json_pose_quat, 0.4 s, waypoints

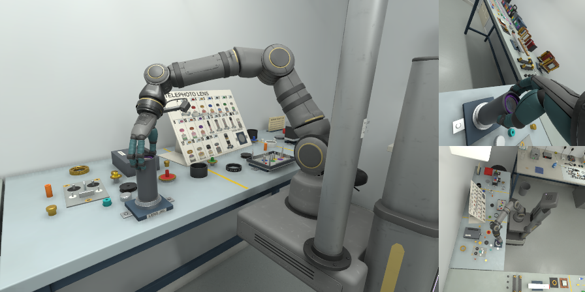R 290 380 123, 0 0 -100, -58 82 0, 40, tips 12 12 104, 21 64 105, 6 65 105. Base. Camera -226 589 314, 74 -62 -27, -64 -77 2
{"arm": {"position": [0.290, 0.380, 0.123], "rotation": [0.000, -0.302, 0.953, -0.002], "gripper": 0.040, "thumb": [0.012, 0.012, 0.104], "index": [0.021, 0.064, 0.105], "middle": [0.006, 0.065, 0.105]}, "base": [0.000, 0.000, 0.000]}

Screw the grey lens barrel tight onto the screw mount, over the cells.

{"arm": {"position": [0.290, 0.380, 0.122], "rotation": [0.002, 0.173, 0.985, 0.000], "gripper": 0.025, "thumb": [0.015, 0.040, 0.097], "index": [0.019, 0.050, 0.102], "middle": [0.005, 0.051, 0.101]}}
